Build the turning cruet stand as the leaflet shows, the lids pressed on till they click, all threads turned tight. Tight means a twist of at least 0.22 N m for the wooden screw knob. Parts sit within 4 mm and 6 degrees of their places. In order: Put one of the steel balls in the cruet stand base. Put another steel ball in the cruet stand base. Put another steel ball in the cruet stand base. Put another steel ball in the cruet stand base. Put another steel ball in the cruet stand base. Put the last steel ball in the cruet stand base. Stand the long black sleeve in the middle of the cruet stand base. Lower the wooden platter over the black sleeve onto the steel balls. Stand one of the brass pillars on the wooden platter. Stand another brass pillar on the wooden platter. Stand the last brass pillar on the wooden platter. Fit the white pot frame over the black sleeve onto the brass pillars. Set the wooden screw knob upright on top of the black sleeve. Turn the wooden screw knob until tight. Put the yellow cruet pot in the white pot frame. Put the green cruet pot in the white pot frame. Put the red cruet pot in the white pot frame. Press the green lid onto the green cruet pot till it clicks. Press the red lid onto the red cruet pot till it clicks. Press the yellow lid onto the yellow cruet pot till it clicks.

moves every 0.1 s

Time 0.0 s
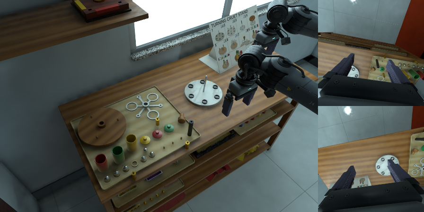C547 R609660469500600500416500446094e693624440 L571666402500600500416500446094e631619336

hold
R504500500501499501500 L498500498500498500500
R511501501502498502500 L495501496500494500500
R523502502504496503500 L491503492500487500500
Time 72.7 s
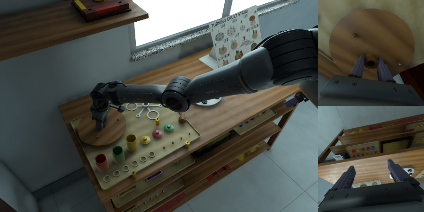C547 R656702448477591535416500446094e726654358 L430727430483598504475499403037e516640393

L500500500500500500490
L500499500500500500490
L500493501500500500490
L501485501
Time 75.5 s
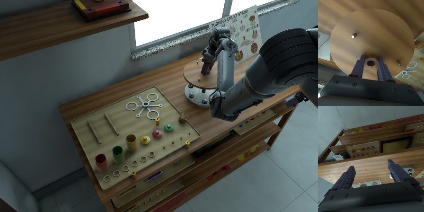C547 R656702448477591535416500446094e726654359 L559695492487598511436500423037e558659398

L506500504
L501499501
hold
hold
L500502500
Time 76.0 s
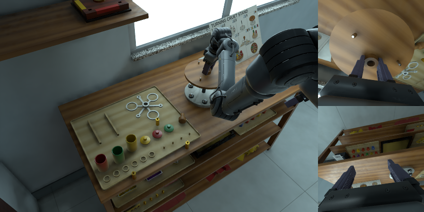C547 R656702448477591535416500446094e726654358 L560695492487598511436500423037e559659399

L500506501500500501500
L501508501
L500508500
L500507500
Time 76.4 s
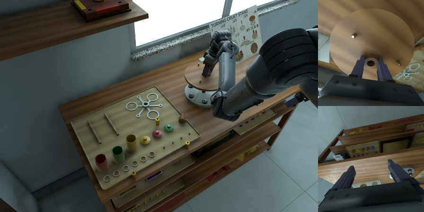C547 R656702448477591535416500446094e726654358 L560699492486598511436500423037e560659398

L500506500
hold
L500500500
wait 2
L500500500499501500500
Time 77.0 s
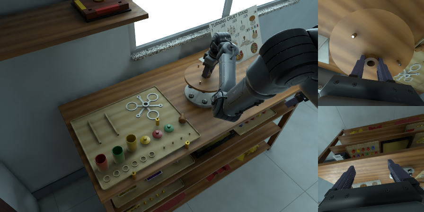C547 R656702448477591535416500446094e726654358 L560701492486598511436500423037e561660398

L499502500
L499504501
L500505500
L501505500
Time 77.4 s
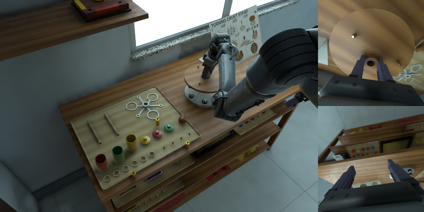C547 R656702448477591535416500446094e726654358 L560702492486598511435499424037e561660398

L500499500
hold
hold
hold
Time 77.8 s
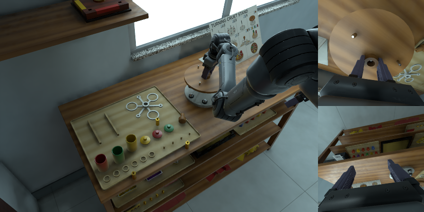C547 R656702448477591535416500446094e726654358 L560702492486598510435499424037e561660398

hold
hold
L502499499
L503500499
L501500501
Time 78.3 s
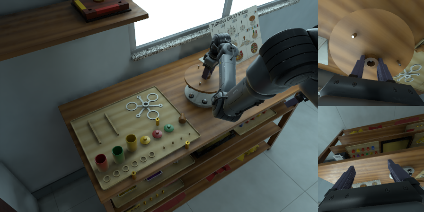C547 R656702448477591535416500446094e726654358 L560702492486598511435499424037e561660398

L501500503500500500500
L499499503
L497499502
L497499499
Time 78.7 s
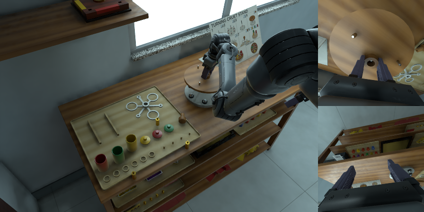C547 R656702448477591535416500446094e726654358 L560703493486598510435499424037e561659399

L498498498
L500499497
L502500498
L503500500
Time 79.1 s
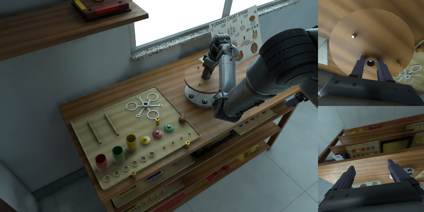C547 R656702448477591535416500446094e726654358 L560703492486598511436499424037e561660398

L503499501
L501500501
L499501501
hold
